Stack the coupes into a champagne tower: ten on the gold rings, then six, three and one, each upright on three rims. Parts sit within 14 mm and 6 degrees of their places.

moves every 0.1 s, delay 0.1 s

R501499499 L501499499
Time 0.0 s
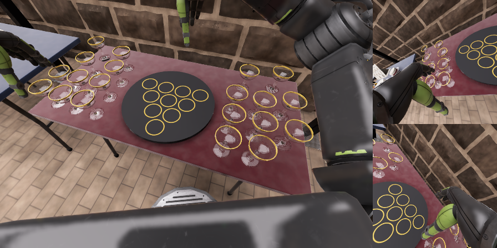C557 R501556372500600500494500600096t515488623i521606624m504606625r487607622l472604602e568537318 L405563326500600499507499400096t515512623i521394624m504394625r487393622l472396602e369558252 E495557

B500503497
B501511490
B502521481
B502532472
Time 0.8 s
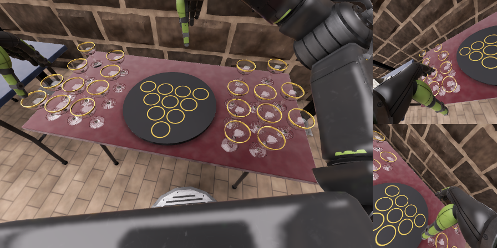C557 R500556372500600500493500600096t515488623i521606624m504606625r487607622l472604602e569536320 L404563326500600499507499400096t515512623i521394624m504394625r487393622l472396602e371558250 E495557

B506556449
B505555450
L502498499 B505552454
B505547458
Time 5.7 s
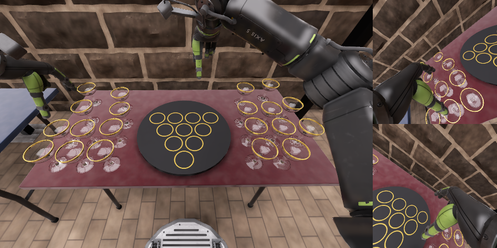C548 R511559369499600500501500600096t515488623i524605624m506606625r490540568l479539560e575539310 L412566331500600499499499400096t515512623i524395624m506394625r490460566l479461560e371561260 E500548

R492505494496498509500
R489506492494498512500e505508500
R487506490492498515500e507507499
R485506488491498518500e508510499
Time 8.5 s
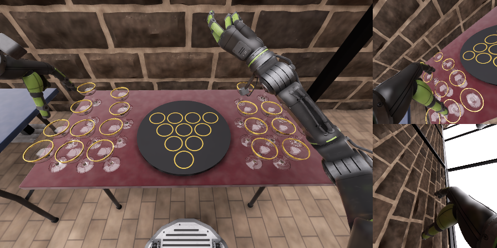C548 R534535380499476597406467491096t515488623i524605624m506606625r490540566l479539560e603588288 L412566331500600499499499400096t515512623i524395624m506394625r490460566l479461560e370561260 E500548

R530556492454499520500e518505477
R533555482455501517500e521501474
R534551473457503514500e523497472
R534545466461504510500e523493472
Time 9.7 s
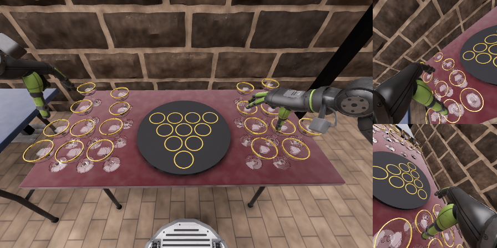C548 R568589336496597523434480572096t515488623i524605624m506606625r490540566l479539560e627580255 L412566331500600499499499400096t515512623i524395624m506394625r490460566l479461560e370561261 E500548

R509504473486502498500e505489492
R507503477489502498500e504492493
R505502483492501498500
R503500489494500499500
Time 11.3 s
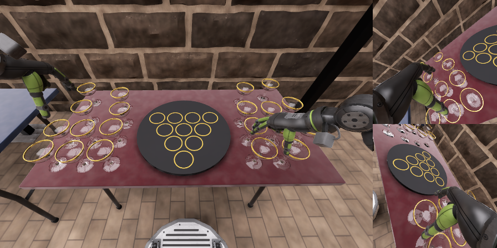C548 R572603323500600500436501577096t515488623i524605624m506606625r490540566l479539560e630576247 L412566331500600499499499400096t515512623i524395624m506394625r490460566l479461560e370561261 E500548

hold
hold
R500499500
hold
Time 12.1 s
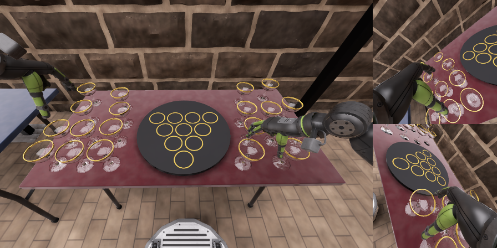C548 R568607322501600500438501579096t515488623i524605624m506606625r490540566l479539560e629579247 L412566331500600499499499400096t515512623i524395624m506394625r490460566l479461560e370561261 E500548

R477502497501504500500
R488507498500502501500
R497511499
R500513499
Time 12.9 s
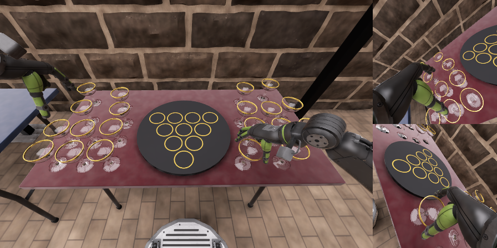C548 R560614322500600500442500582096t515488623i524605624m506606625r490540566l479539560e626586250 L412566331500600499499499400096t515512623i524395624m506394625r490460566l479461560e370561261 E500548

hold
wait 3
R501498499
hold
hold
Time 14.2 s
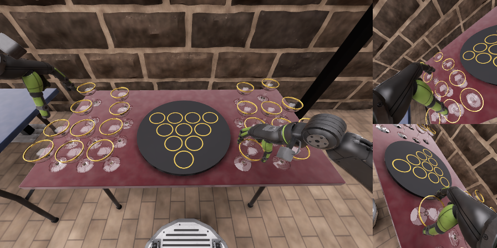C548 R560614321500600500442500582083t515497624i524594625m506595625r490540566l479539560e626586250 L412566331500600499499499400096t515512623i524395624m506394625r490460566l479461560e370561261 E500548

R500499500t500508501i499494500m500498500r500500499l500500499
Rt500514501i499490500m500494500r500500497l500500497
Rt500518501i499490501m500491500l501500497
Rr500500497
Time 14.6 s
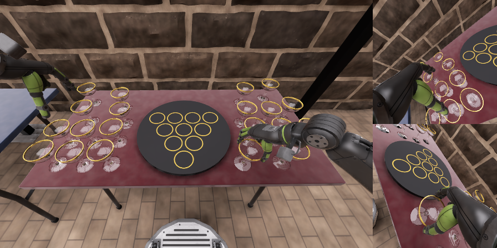C548 R560614321500600500442500582082t515498624i524594625m506595625r490540566l479539559e626586250 L412566331500600499499499400096t515512623i524395624m506394625r490460566l479461560e370561261 E500548

Rr500500497l501501497
Rr500500497
Rr500500497
Rr500500497l500500498
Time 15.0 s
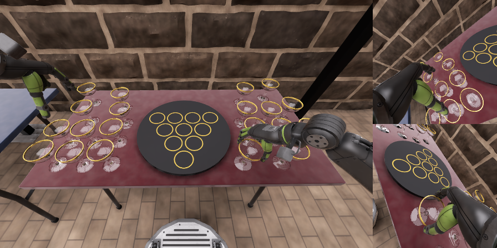C548 R560614321500600500442500582080t515499624i524594625m506594625r490540562l479540555e626586250 L412566331500600499499499400096t515512623i524395624m506394625r490460566l479461560e370561261 E500548

R500495499 L501502499500501500500
R500485499500501500500t501516501r500501497l500500498 L504507496500503500500
R497475500 L507514493500507500500
R488469500500502500500 L509521491500510500500
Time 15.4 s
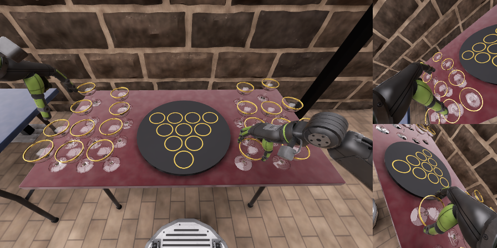C548 R560611321500600500443500582080t515499624i524594625m506594625r490540559l479540553e626585251 L413567331500600499497499400096t515512623i524395624m506394625r490460566l479461560e370561259 E500548

R477469500500503500500i500491501r499501499l500501499 L510524491501512500500
R464476501500503500500 L511525491501514500500
R454486502500503500500 L510525491500514500500
R450492502500504500500r500501499l500501499 L509525492500514500500
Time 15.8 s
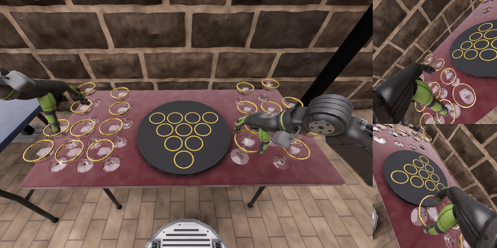C548 R550600322500600500446500584080t515499624i524594625m506594625r490541557l479540552e620588265 L417578327500600500479500402096t515512623i524395624m506394625r490460566l479461560e367558249 E500548

R450495501500504500500 L509524492500514500500
R449496501500504500500 L508524492500514499500
R449497501500504500500m499493500r500502499e457496541 L507525493500514499500
R450498501501504500500e463485536 L506526495501513500500
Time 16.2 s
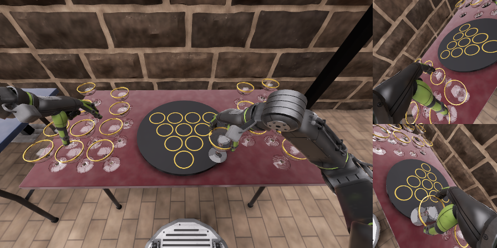C548 R528597323500600500451500587080t515499624i524594625m506594625r490542556l478541551e601593287 L421589323500600499459500409096t515512623i524395624m506394625r490460566l479461560e366553241 E500548

R452502501501504500500e462488530 L506527495501513500500
R457509501500504501500e462500520 L505528496500513500500
R464514500500503501500 L504526497500511500500
R474513500 L503519498500507500500
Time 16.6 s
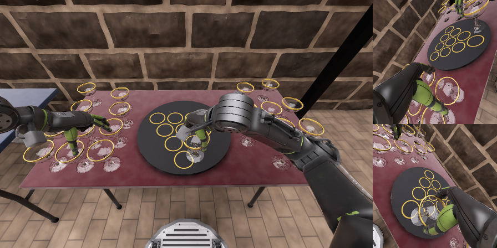C548 R507600323500600500457500590080t515499624i524594625m506594626r490543556l478541551e584589300 L423602321500600500441500419096t515512623i524395624m506394625r490460566l479461560e366551240 E500548

R486510500 L502512499500503500500
R495504499
hold
R501498499
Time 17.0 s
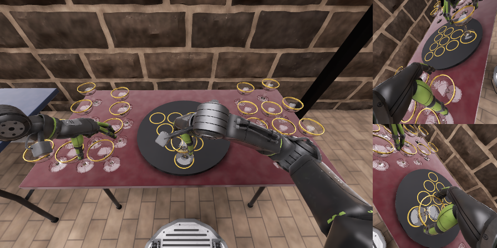C548 R499604324500600500458500591080t515499624i524594625m506594626r490543556l478541551e577592301 L424608321500600500436500423096t515512623i524395624m506394625r490460566l479461560e366553240 E500548

hold
hold
R501499499500501500500
L502498499
hold
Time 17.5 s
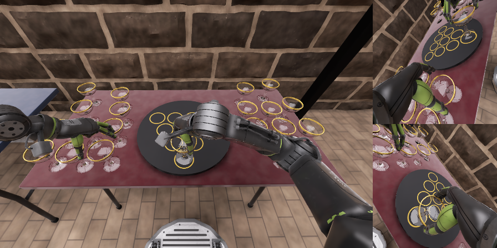C548 R499604324500600500458500591080t515499624i524594625m506594626r490543556l478541551e577592301 L424608321500600500436500423096t515512623i524395624m506394625r490460566l479461560e366553240 E500548

L501498499
hold
hold
R501503499 L501505499
R501508499499499501500 L501511498
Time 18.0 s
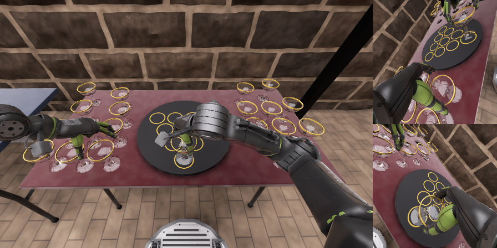C548 R499604324500600500458500591080t515499624i524594625m506594626r490543556l478541551e577592301 L424608321500600500436500423096t515512623i524395624m506394625r490460566l479461560e366553240 E500548

R501510499 L501514498
R501509499 L501514498501500501500
R500507499 L501510499
R500504499 L501505499
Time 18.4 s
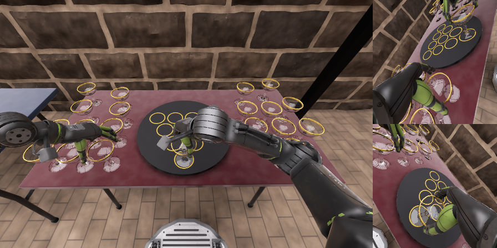C548 R499609323499600499457500590080t515499624i524594625m506594626r490543556l478541551e579594299 L424614320500600500436500423096t515512623i524395624m506394625r490460566l479461560e366553240 E500548

R501501499
hold
hold
Rt501512501i500493501m500494500 Lt500495501i500507501m500506500
Rt500504500i500498500m500498500 Lt500488501i500515501m500512500
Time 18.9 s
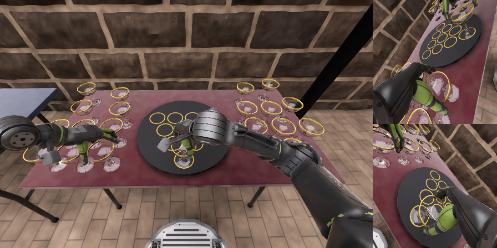C548 R499610323499600499457500590080t515499624i524594625m506594625r490543556l478541551e579595299 L424615320500600501436500423096t515512623i524395624m506394625r490460566l479461560e366554241 E500548

Rt500499500i500501500m500501500 Lt500488501m500512500
Rt500497500i500503500m500503500 Lt500494500i500504500m500505500
Rt500496500i500505500m500505500 Lt500501500i500497500m500505500
Rt500490499i500508500m500511500r500498504l500499504 Lt500493501i500503500m500502500l500500499
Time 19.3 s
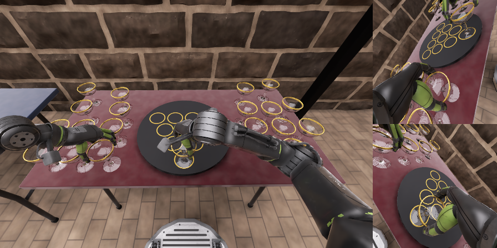C548 R499610323499600499457500591084t515496624i524596625m506596626r490543556l478541551e579595299 L424615320500600501436500423083t515503624i524406625m506405625r490460566l479461560e366554240 E500548

Rl500499503 Lt500487502i499507501m500505500r500500497l500500497
Rt500495499i500505499r500498507l501498506 Lt500481502i499510501m500506500l501500497
Rr500499504l500500503 Lm500507500r500500497
Rr500500504l500500503 Lt500484501m500508500r500500497l501499497
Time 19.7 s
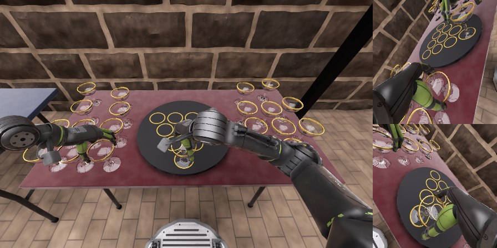C548 R499610323499600499457500591096t515487623i524603625m506606626r490541560l478540554e579595299 L424615320500600501436500423081t515502625i524406625m506405625r490460564l479461557e366554240 E500548

Rr500500502l500500502 Lr500500497
Rr500500502 Lr500500497
Rr500500502 Lr500500497l500500498
Rl501500501
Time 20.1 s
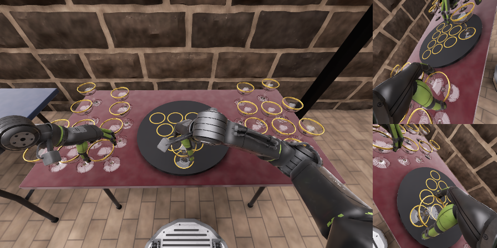C548 R499610323499600499457500591096t515488623i524604625m506606626r490541565l478540558e579595299 L424615320500600501436500423080t515501625i524406625m506405625r490460560l479460554e366554240 E500548

Rr500499501 Lr500499497l500500498
Rr500499501
Rl500499501
Lr499499499l500499499
hold
hold
Lr500499499l500499499
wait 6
R501488500 L501492500
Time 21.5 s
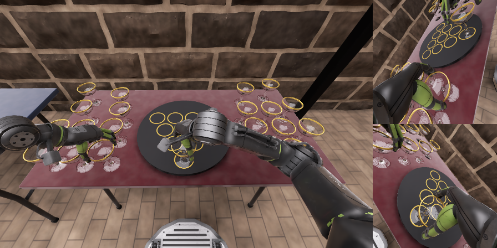C548 R499610323499600499457500591096t515488623i524604625m506606626r490540566l478539560e579595299 L424615320500600501436500423080t515501625i524406625m506405625r490458556l478458551e366554240 E500548

R503477500 L501484500
R511473499500499500500 L504477500500499500500
R521476499500498500500e519479504 L508472502500498500500
R536486499500497500500e540478494 L516473505500498500500
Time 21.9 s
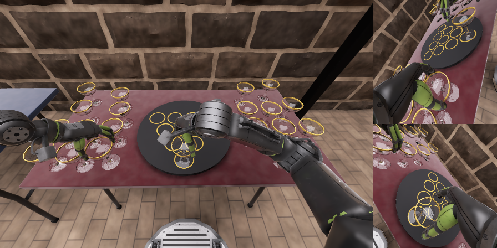C548 R501602323499600499457500590096t515488623i524604625m506606626r490540566l478539560e579591301 L424610320500600501436500423080t515501625i524406625m506405625r490458556l478458551e367553240 E500548

R548495499500497500500e552488480 L525478508500497500500
R554499499500497500500 L531486511499496500500
R554500498500496500500 L534491513500496500500
R553501498500496500500 L536494513500496500500
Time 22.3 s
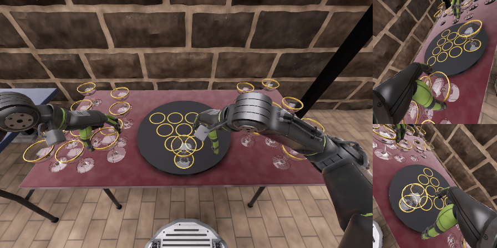C548 R520599323499600500453500588096t515488623i524604625m506606626r490540566l478539560e600585293 L434601324500600500440500420080t515501625i524406625m506405625r490458556l478458551e368565250 E500548

R554501499500496500500e546491452 L537496513500496500500
R555500499500496500500 L537496513500496500500
R554500499500496500500 L537497513500495500500
R554500499500496500500 L537497513500495500500
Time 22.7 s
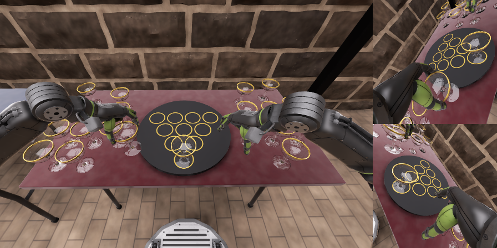C548 R543599323499600500447500585096t515488623i524604625m506606626r490540566l478539560e620580272 L450599330500600499445499416080t515501625i524406625m506405625r490458556l478458551e378578269 E500548

R554501498499495500500 L536497513500496500500
R554501498499496500500 L536497513501496500500
R554501499500496500500 L536499513501496500500
R553501499500496500500 L535502513500496500500
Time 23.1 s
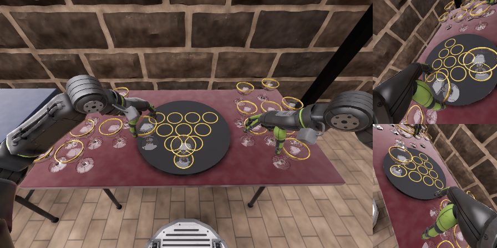C548 R567600322499600499442500581096t515488623i524604625m506606626r490540566l478539560e632564248 L466599336500600499451499413080t515501625i524406625m506405625r490458556l478458551e391583286 E500548

R552503499500496500500 L533506512500496500500
R550509499501497500500 L529511510500497499500
R544515499501497499500 L523513508500498499500
R532515499 L515511506e512503506
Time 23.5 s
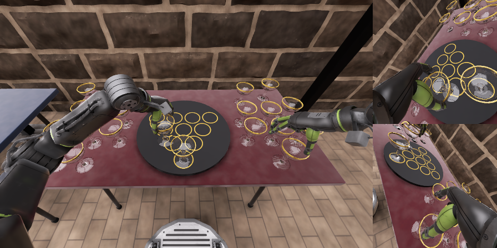C548 R590602322499600500438500578096t515488623i524604625m506606626r490540566l478539560e633546235 L481602342500600499456499410080t515501625i524406625m506405625r490458556l478458551e405586296 E500548

R520512499500499500500 L510507504501499500500
R509507498500499500500 L504503501
L501500499
hold
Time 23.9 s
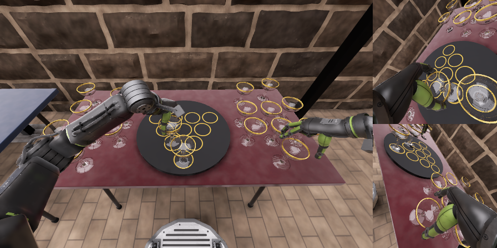C548 R601608321499600500436500577096t515488623i524604625m506606626r490540566l478539560e633543233 L486606344500600499458499409080t515501625i524406625m506405625r490458556l478458551e408587298 E500548

hold
hold
hold
R498498499 L498499499
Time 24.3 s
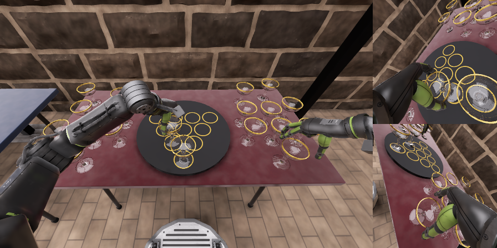C548 R601608321500600500436500577096t515488623i524604625m506606626r490540566l478539560e633543233 L486606344500600500458500409080t515501625i524406625m506405625r490458556l478458551e409588298 E500548

R497498499 L497499499
hold
hold
hold
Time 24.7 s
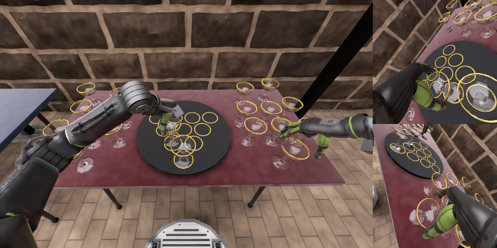C548 R600608321500600500436500577096t515488623i524604625m506606626r490540566l478539560e633543233 L485606344500600500457500409080t515501625i524406625m506405625r490458556l478458551e408588297 E500548

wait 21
R500504500 L501502498
R500510501 L502506496501500501500
R500512501 L502509496
R500511500 L501508497
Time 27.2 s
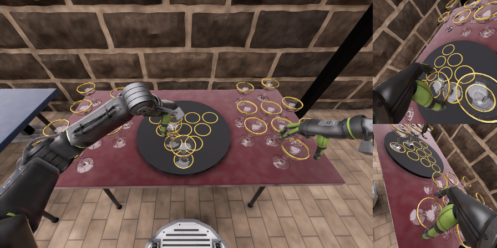C548 R601610322500600500436500577096t515488623i524604625m506606626r490540566l478539560e633545234 L486607343499600500457500410080t515501625i524406625m506405625r490458556l478458551e409588297 E500548

R499507499 L499506498t500486501i501509501m499508500r500499500
R499504499 L499503499
hold
hold
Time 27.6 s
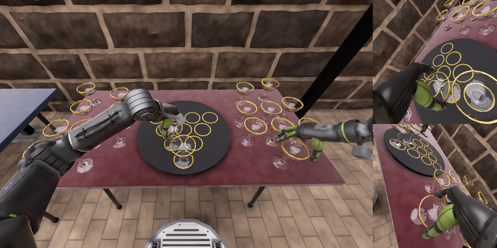C548 R601614322500600500436500577096t515488623i524604625m506606626r490540566l478539560e633546235 L486611342499600500457500410080t515501625i525407626m506405625r490457556l478458551e408590296 E500548

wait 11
Lt501485501i499509501m500508500
hold
hold
hold
hold
Rt500506502i499497501m500496500 Lt501487501i499507500m500506500
Rt500511502i499488501m500488500 Lt500495501i500503500m500503500
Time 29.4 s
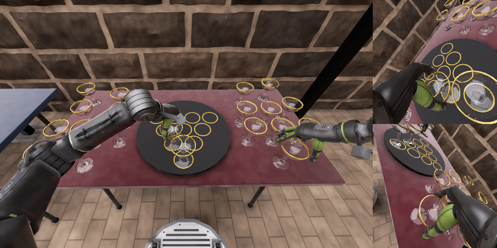C548 R601614322500600500436500577096t515488623i524604625m506606626r490540566l478539560e633546235 L487611342499600500457500410080t515502624i524407626m506405625r490457556l478458551e408590296 E500548

Rt500510501 Lt500501500i500499500m500499500
Rt500511500i500491499m500489500 L499499499t500503500i500497500m500497500
Rt500503501i500505500m500502500 Lt500504500i500495500m500495500
Rt501508502i500503501m500502500r500500497l501501498 Lt500509499i500489499m500489500r500502503l500501503
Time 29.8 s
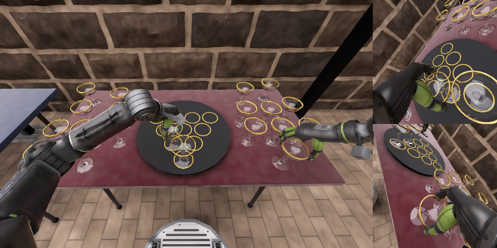C548 R601614322500600500436500577082t515497624i523594625m506595626r490540566l478539560e633546235 L487611342499600500457500410086t515505624i524404625m506403626r490457556l478458551e408590296 E500548

Rt501512503i500498502m500499500 Li500491499m500491500r500503504
Rt500510501i499493501m500496500r500500497l501501497 Lt500504499r500501505l501502506
Rt499510501i499489501m500493500r500500497l501500497 Lr500501503l500501504
Ri499490501r500500497 Lr500500502l500500503
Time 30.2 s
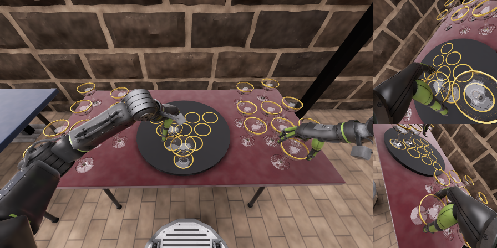C548 R601614322500600500436500577082t515500626i524598626m506597626r490540563l479540557e633546235 L486611342499600500457500409096t515512623i524394624m506394626r490459561l478460555e408590296 E500548

Rt500511501r500500497l500500498 Lr500500502l500500502
Ri500494501r500500497l500500498 Lr500500502
Lr500500502
R499490499r500501497l500501498 L499492499r500500502l501500501
R498478499 L499483499r500500502
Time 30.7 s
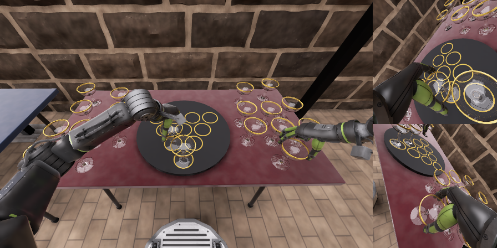C548 R601614322500600500436500577081t515499625i524596626m506596625r490540559l479540554e633546235 L486611342499600500457500409096t515512623i524394624m506394626r490460563l478460558e408590296 E500548

R497463500500501499500 L495477498r500500502
R496452500500502500500r499501499l500501498 L489475496500501500500l500501501
R492447501500503500500 L478480494501502500500
R487447502500503500500 L468489491501503500500
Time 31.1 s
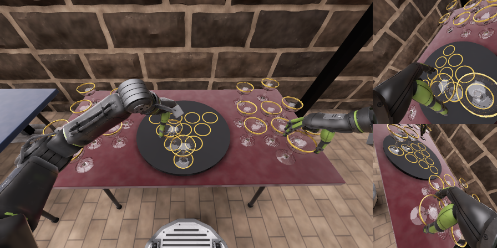C548 R600600322500600500437500578081t515499625i524596626m506596625r490541557l479541552e633543232 L484602342499600500457500410096t515512623i524394624m506394626r490460566l479460559e407586298 E500548

R479453505500503500500r500502499 L459495489500503500500
R472462507500503500500 L456498488499503500500
R464476509500503500500e497556545 L455500488499503500500
R457488511500504500500e489551554 L455501488500504500500
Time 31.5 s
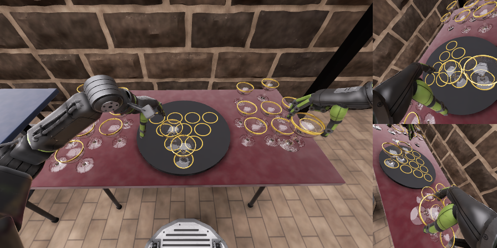C548 R592580324500600500441500580081t515499625i524596626m506596626r490543556l478541551e634552239 L468599338499600501453500412096t515512623i524394624m506394626r490460566l478461560e393584288 E500548

R450497512500504499500 L454500488500504500500
R448504512500503499500 L454500488500504500500
R448509512500503500500 L455499488500504500500
R449513511500504500500 L456500487500504500500
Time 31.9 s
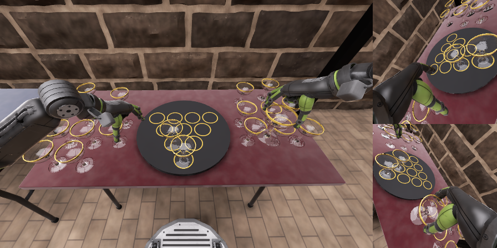C548 R571578330500600500445500584081t515499625i524596626m506596626r490543556l478541551e627570262 L448600333499600501448500415096t515512623i524394624m506394626r490460566l478461560e378578270 E500548

R449515511500504500500 L455500487500504500500
R451516511501504500500 L456499488500504500500
R451518511501503500500 L456499488500504500500
R452519511500503501500 L455500488500503500500
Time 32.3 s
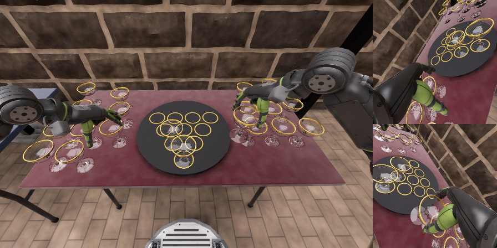C548 R549585336501600500450500587081t515499625i524596626m506596626r490543556l478541551e616577281 L429600328500600501443501418096t515512623i524394624m506394626r490460566l478461560e368564249 E500548

R452519511500503501500 L455502488500503500500
R453520511501503500500 L457504488499504500500e502464475
R456522511501503500500 L461509490500503500500
R459524510500503500500 L465514491500503500500
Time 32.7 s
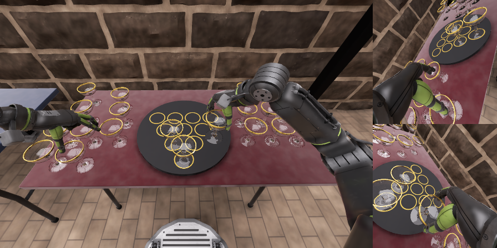C548 R527595341501600500454500589081t515499625i524596626m506596626r490543556l478541551e600584293 L409601323500600501439500421096t515512623i524394624m506394626r490460566l478461560e367544235 E500548

R469520507500502501500 L474514492
R479515504501501501500 L484511495
R490508502 L493505496500501501500
Rt501511501i499493501 L499501498
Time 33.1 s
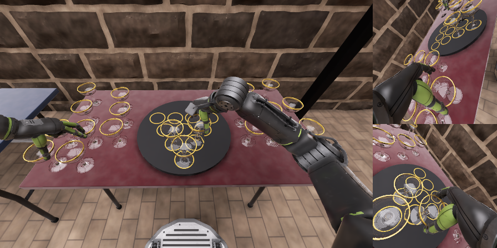C548 R513604345500600500457500590081t515499625i524596626m506596625r490543556l478541551e589589298 L397608320500600501437501423096t515512623i524394624m506394626r490460566l478461560e368540231 E500548

R501499499500500500500 L501499499
hold
hold
hold
